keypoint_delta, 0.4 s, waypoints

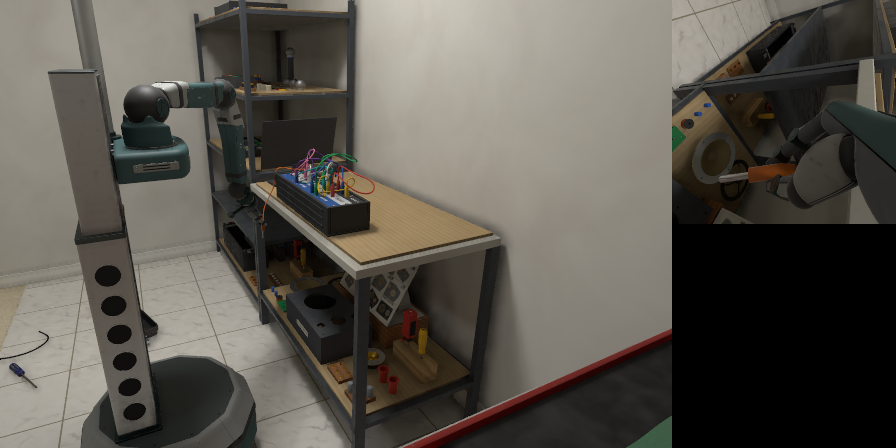R -300 650 1738, 55 83 11, -30 7 95, 0, tips 13 37 124, 22 54 126, 7 44 64. Base. Camera 1339, 0 35 94, 100 0 0

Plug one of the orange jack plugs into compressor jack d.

R482429507504496512502496511t505522491i498478489m500501499 B500500500
